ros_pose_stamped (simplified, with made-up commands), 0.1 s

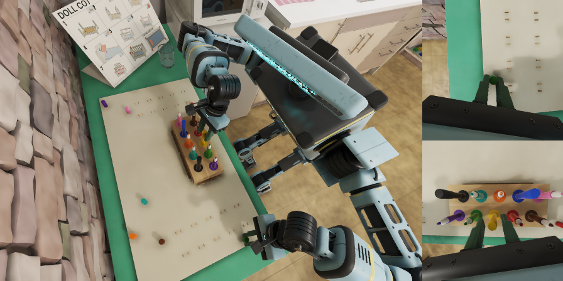R 470 -35 130, 24 5 -97, 22 -97 0, 33. L 461 331 37, 37 -10 -92, -25 -97 0, 15. Base. Camera 640 279 719, -27 -41 -87, -91 39 10
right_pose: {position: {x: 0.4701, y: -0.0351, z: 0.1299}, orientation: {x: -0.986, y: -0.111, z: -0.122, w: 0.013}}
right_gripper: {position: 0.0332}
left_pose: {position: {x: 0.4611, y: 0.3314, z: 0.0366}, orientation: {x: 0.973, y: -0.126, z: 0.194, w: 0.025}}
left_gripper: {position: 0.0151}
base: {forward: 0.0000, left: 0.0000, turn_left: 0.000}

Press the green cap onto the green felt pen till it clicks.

right_pose: {position: {x: 0.4701, y: -0.0351, z: 0.1309}, orientation: {x: -0.986, y: -0.111, z: -0.123, w: 0.014}}
left_pose: {position: {x: 0.4614, y: 0.3314, z: 0.0364}, orientation: {x: 0.973, y: -0.126, z: 0.194, w: 0.025}}
left_gripper: {position: 0.0000}
base: {forward: -0.0001, left: 0.0001, turn_left: 0.000}
